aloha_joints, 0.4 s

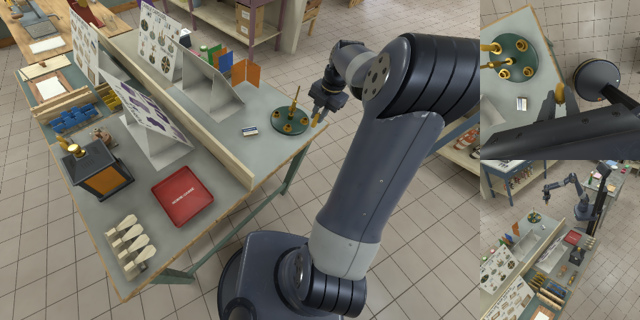R joints 0 38 71 1 71 39, 570 2 1079, 0 1 -100, -64 -77 -1, 19. Torso joints 578. Base. Camera 11 167 1590, 53 11 -84, 21 -98 0
[-0.001, 0.658, 1.240, 0.011, 1.242, 0.687, 0.17, 0.578, 0.000, 0.000, 0.000]

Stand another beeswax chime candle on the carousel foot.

[-0.001, 0.656, 1.242, 0.010, 1.241, 0.688, 0.14, 0.578, 0.022, -0.014, 0.000]
